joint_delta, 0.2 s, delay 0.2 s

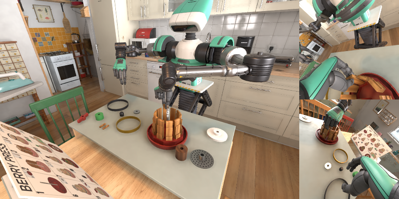R joints 61 77 -45 125 91 -66 0, 426 -208 301, 0 1 -100, 70 72 0, 44, tips 15 17 124, 24 76 125, 7 76 126, -10 40 66, -22 39 60. L joints 96 48 -93 94 128 -85 -85, 418 126 250, -1 -1 -100, 64 77 -1, 4, tips 14 -34 124, 23 -52 125, 6 -53 125, -10 -43 56, -22 -42 51. Torso joints 281. Base. Camera 902 507 595, -62 -64 -45, -71 71 -3

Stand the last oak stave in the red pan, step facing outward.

Rt500499500i500500500r500500500l500500500 L492499493498494510492496t504479492i497512495m499510495r500500500l500500500 B500500500
